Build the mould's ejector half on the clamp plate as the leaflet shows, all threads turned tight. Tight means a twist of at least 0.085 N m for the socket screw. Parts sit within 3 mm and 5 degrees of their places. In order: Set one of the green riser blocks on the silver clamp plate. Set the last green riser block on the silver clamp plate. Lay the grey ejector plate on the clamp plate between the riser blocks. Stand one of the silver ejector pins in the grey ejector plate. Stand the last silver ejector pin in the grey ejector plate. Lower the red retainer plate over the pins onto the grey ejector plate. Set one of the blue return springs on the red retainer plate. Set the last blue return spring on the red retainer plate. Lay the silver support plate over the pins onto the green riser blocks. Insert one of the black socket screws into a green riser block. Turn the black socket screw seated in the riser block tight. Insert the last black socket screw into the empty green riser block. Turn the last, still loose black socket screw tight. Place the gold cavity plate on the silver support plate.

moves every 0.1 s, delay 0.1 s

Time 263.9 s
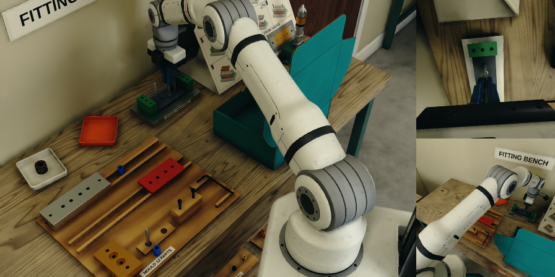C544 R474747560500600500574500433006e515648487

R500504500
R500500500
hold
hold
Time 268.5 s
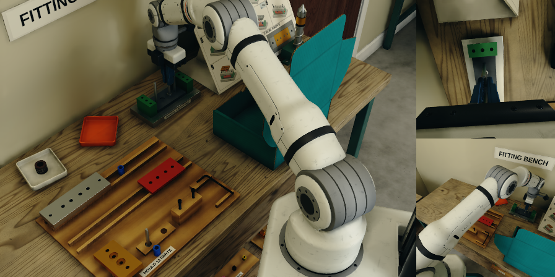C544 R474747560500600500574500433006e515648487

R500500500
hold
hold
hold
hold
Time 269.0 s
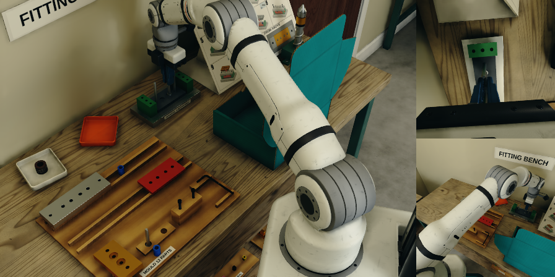C544 R474747560501600500574499433006e515648487

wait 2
R500499500
hold
R500498499
R499499499
R499501499
R500503500
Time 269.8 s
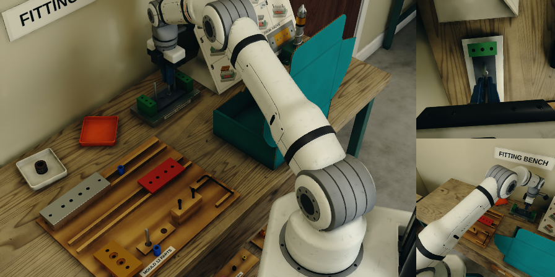C544 R474747560501600500574499433006e515648487

R501503500
R501504500
R500500500
hold
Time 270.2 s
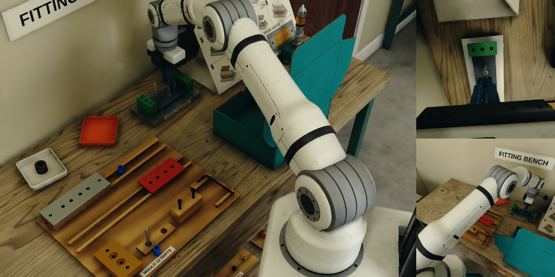C544 R474748560501600500574499433006e515648487

hold
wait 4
R501499500
R501498500
R501498501
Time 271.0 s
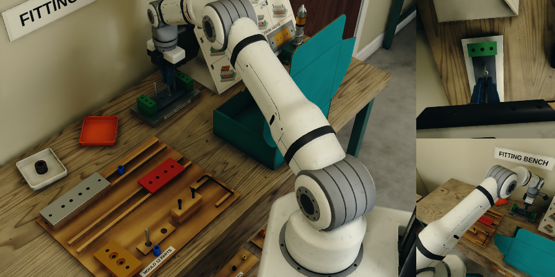C544 R474747560501600500574499433006e515648487

R501500501
R501502501
R500503500
R500503500
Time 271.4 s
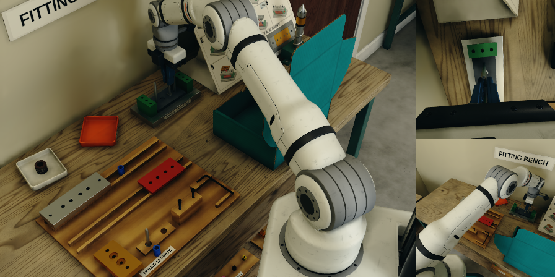C544 R474748561501600500574499433006e515648487

R500500500
hold
hold
hold
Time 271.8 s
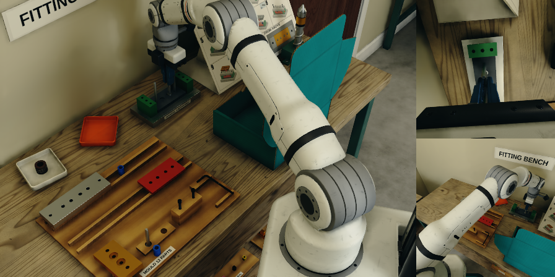C544 R474747561501600500574499433006e515648487

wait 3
R500499500
hold
R500498500
hold
R500500500
R499502500
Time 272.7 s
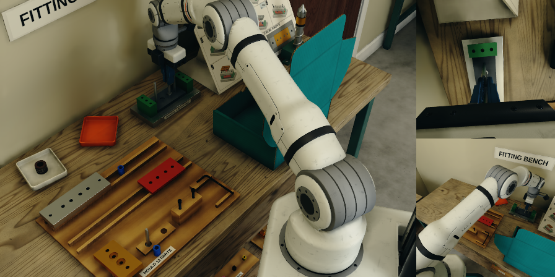C544 R474747561501600500574499433006e515648487

R499503500
R500503500
R500500500
hold
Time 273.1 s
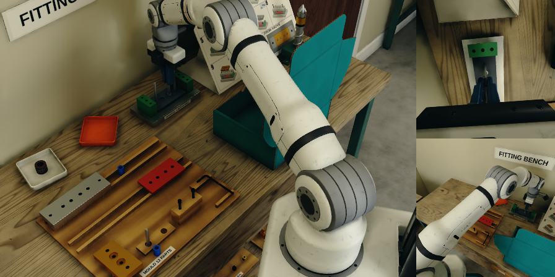C544 R474748561501600500574499433006e515649487

hold
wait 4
R500499499
hold
R500498500
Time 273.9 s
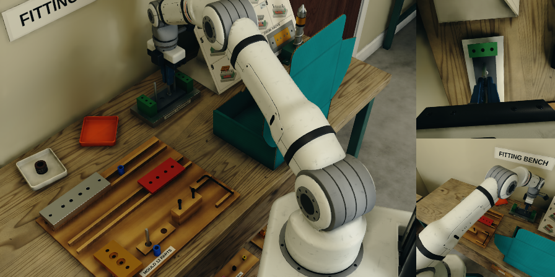C544 R474747560501600500574499433006e515648487

R500499499
R500500499
R500502499
R501503500
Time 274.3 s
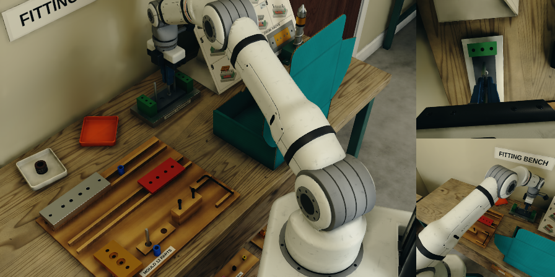C544 R474747560501600500574499433006e515648487

R501503500
R500500500
hold
hold
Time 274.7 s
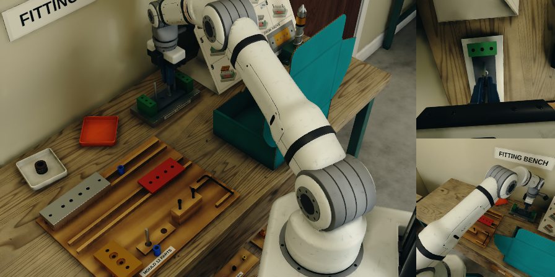C544 R474748560501600500574499433006e515648487

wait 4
R501499500
hold
R500498500
R500499500
R500500500
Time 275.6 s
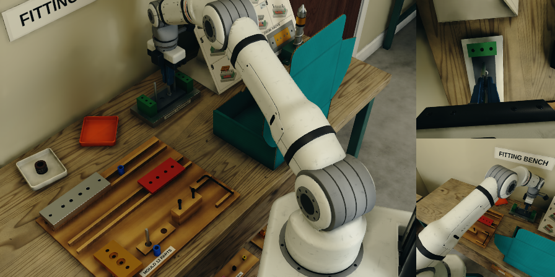C544 R474747560501600500574499433006e515648487

R501502500
R500503500
R500503500
R500500500
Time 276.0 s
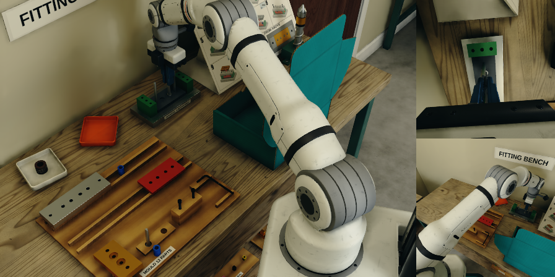C544 R474748560501600500574499433006e515648487

hold
hold
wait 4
R500499500
R500498500
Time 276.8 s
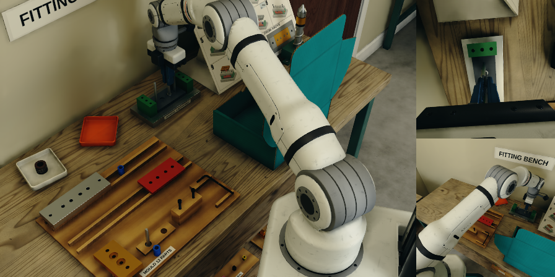C544 R474748560501600500574499433006e515648487

hold
R500499501
R501501501
R501503500
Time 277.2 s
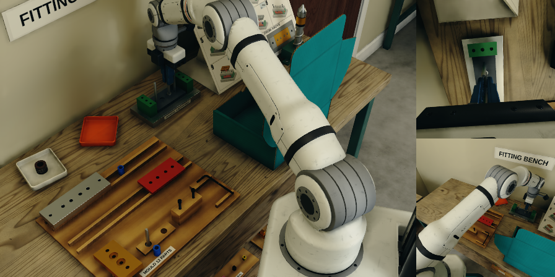C544 R474747560501600500574499433006e515648487

R500503500
R500504500
R500500500
hold
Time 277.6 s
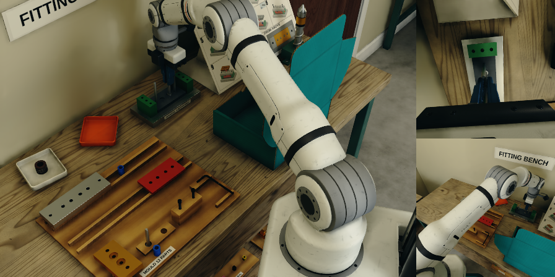C544 R474748560501600500574499433006e515648487

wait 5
R500499500
hold
R499498500
R499499499
R500501499
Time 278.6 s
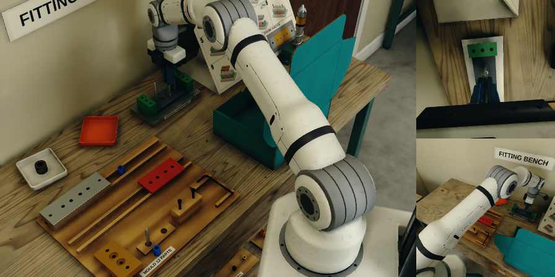C544 R474747560501600500574499433006e515648487

R500502499
R500503500
R500504500
R500500500
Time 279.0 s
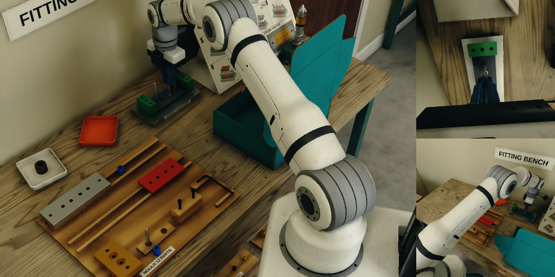C544 R474748560501600500574499433006e515648487

hold
hold
hold
hold
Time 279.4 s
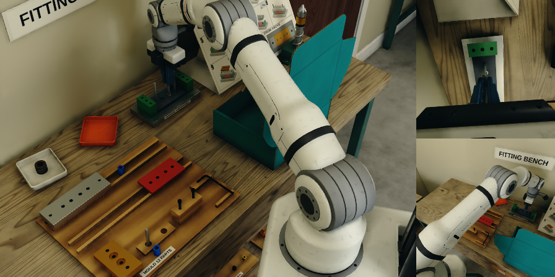C544 R474748560501600500574499433006e515648487

hold
hold
R500499500
R500498500
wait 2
R500501500
R500503500
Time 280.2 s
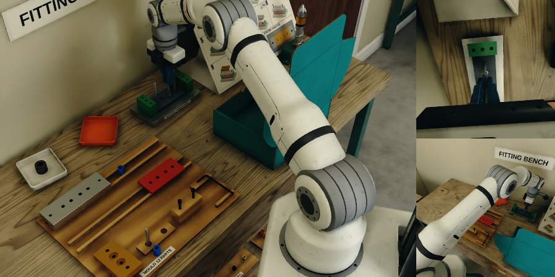C544 R474747560501600500574499433006e515648487

R500503500
R500504500
R500500500
hold
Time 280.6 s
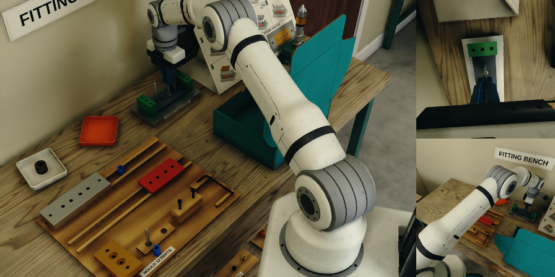C544 R474748560501600500574499433006e515648487

hold
R500500500
hold
hold
hold
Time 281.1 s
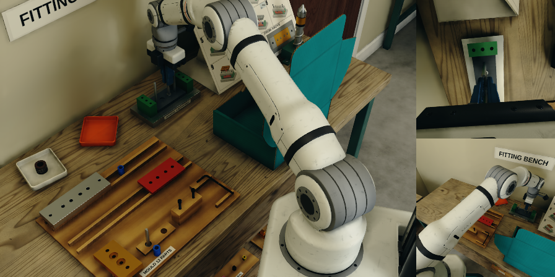C544 R473747560501600500574499433006e515649487

hold
R500499500
hold
R501498501
R501500501
R501502500
R500503500
R500503500
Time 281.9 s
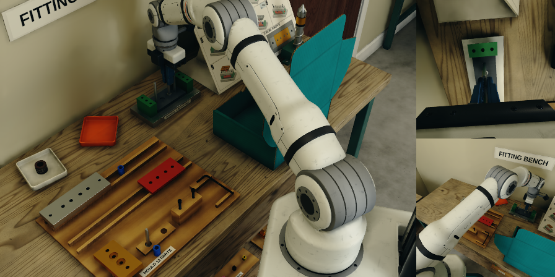C544 R474748561501600500574499433006e515649487

R500500500
hold
hold
hold
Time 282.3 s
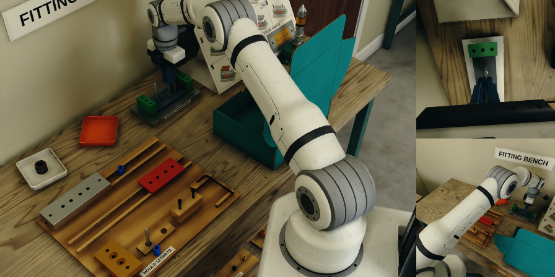C544 R474748561501600500574499433006e515649487

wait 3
R500499500
R500498500
hold
R499499500
R499501500
